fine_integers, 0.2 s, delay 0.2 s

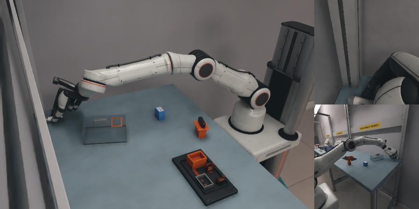R 905 -248 24, 53 -9 -84, -16 -99 0, 3, tips 21 49 177, 23 84 178, 9 62 99, -14 57 88, -30 57 79. Base. Camera 1013 763 702, -42 -73 -54, -88 48 3
90528,-24843,2416,29616,-2396,8601,283,2132,4909,17664,2259,8443,17791,892,6200,9915,-1402,5692,8803,-2990,5665,7916,0,0,0

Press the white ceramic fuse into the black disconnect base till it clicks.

90532,-24781,5583,29611,-2384,8611,0,2230,5715,17462,2359,7798,17584,901,6203,9244,-1383,5827,8152,-2980,5787,7499,-4,5,0
